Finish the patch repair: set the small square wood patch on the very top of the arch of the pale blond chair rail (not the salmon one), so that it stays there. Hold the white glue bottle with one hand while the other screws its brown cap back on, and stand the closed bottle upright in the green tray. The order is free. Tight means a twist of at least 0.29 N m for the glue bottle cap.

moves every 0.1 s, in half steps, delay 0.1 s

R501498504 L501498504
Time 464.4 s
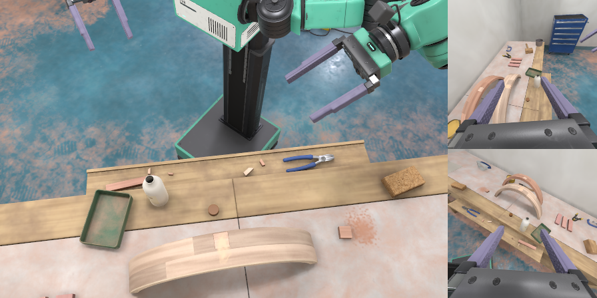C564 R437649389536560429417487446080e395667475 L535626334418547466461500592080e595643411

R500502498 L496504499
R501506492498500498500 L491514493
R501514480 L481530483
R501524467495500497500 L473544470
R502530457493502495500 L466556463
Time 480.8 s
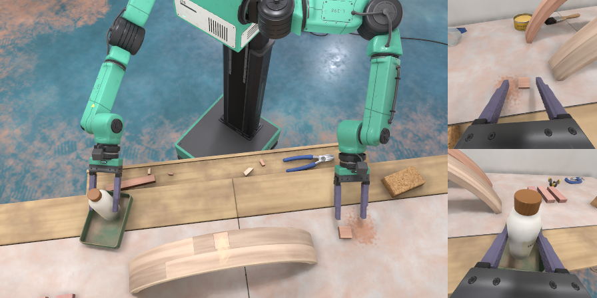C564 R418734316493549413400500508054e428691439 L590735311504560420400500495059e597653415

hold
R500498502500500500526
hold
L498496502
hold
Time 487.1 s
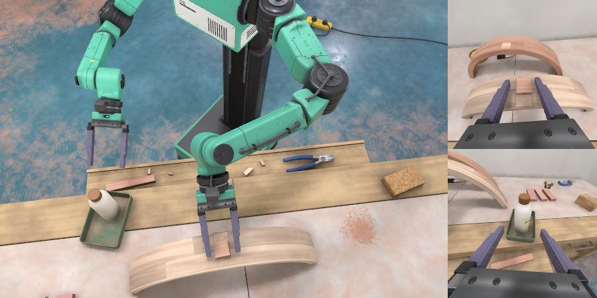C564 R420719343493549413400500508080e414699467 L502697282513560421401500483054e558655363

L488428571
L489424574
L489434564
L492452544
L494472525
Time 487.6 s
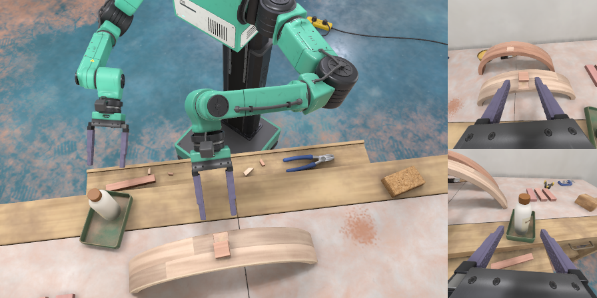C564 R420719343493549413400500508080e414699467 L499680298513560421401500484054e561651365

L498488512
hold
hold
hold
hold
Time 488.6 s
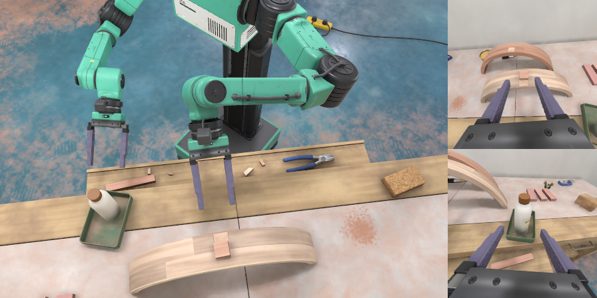C564 R420719343493549413400500508080e414699467 L499677302513560421401500483054e561650365

done
